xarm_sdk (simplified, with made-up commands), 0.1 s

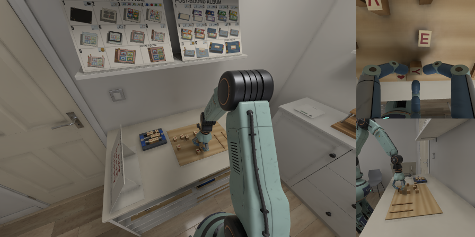R 437 -162 46, 1 0 -100, -57 -82 0, 33, tips 0 -25 132, 21 12 132, -21 13 132. Base. Camera 47 177 722, 70 -29 -65, -39 -92 0
arm.set_servo_cartesian([436.6, -161.8, 46.2, -179.7, -0.2, -34.8])
arm.set_gripper_position(199)
arm.move_thumb(0.0, -24.8, 132.0)
arm.move_index(21.2, 12.1, 132.1)
arm.move_middle(-21.1, 12.6, 132.5)
base.move(0.0, 0.0, 0.0)

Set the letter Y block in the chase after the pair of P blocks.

arm.set_servo_cartesian([437.5, -162.2, 38.2, -179.7, -0.3, -34.6])
arm.set_gripper_position(198)
arm.move_thumb(0.0, -25.0, 132.0)
arm.move_index(21.3, 12.2, 132.1)
arm.move_middle(-20.8, 12.3, 132.4)
base.move(-0.1, 0.0, 0.0)
